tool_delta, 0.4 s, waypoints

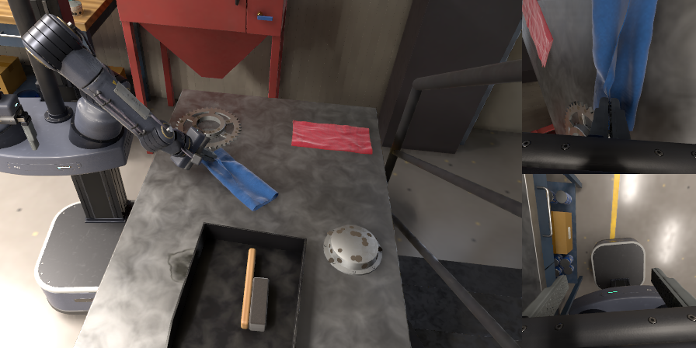R -549 658 738, 0 100 0, -100 0 -5, 110. L -109 864 941, 56 70 45, -54 72 -44, 2. Camera 903, 3 70 71, 100 -4 0

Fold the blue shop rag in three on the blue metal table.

R500500500 L501504502492500500498
